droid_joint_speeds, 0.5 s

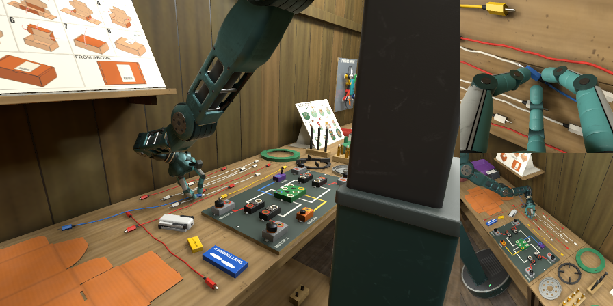R joints 1 38 39 -54 -103 -66, 503 -137 23, -15 -30 -94, 40 85 -33, 18, tips 0 -17 153, 15 9 152, -15 9 152. Torso joints 704. Base. Camera -155 391 396, 65 -71 -27, -75 -67 -3

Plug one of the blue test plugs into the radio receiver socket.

[0.04, -0.02, -0.01, -0.01, 0.05, 0.00, 0.89, 0.000, 0.000, 0.000, -0.004, -0.003, 0.000, 0.005, -0.002, 0.000, 0.000, 0.000, 0.000, 0.000]
